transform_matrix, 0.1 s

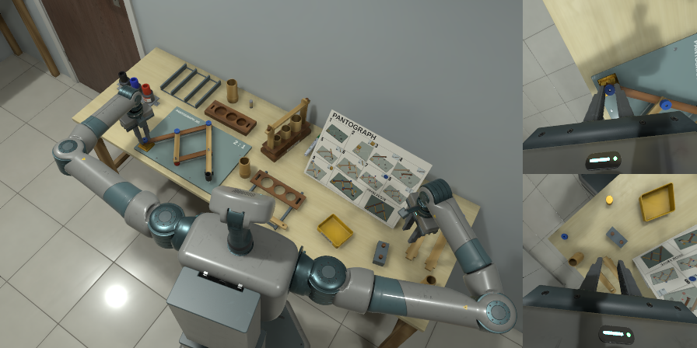R 390 -459 202, 0 0 -100, 84 54 0, 36. L 526 644 59, 0 1 -100, 89 -45 0, 23. Base. Camera -391 -222 1534, 52 19 -83, 35 -94 0
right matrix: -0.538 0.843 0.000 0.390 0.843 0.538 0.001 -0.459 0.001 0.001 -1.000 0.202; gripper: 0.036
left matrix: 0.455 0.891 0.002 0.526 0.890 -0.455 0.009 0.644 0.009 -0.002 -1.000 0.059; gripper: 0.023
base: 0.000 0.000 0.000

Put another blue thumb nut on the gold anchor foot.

right matrix: -0.538 0.843 0.000 0.390 0.843 0.538 0.002 -0.459 0.002 0.002 -1.000 0.203
left matrix: 0.772 0.635 0.005 0.526 0.635 -0.772 0.007 0.644 0.008 -0.003 -1.000 0.058; gripper: 0.012
